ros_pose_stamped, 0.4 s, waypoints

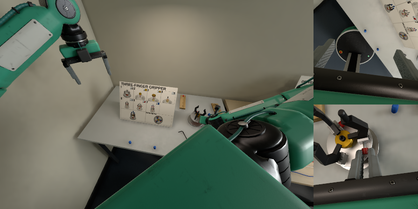R 287 -570 76, 48 -41 -78, -72 -69 -7, 10. L 579 -50 469, 0 0 -100, 0 -100 0, 110. Base. Camera 120 -48 706, 56 -39 -73, -57 -82 0
right_pose: {position: {x: 0.2869, y: -0.5699, z: 0.0755}, orientation: {x: 0.863, y: -0.380, z: 0.320, w: 0.098}}
right_gripper: {position: 0.0096}
left_pose: {position: {x: 0.5785, y: -0.0504, z: 0.4693}, orientation: {x: -1.000, y: 0.000, z: 0.001, w: 0.002}}
left_gripper: {position: 0.1100}
base: {forward: 0.0000, left: 0.0000, turn_left: 0.000}

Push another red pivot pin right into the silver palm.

right_pose: {position: {x: 0.2929, y: -0.5762, z: 0.0754}, orientation: {x: 0.863, y: -0.380, z: 0.320, w: 0.098}}
right_gripper: {position: 0.0000}
left_pose: {position: {x: 0.5787, y: -0.0504, z: 0.4693}, orientation: {x: -1.000, y: 0.000, z: 0.001, w: 0.001}}
base: {forward: 0.0000, left: 0.0002, turn_left: 0.000}
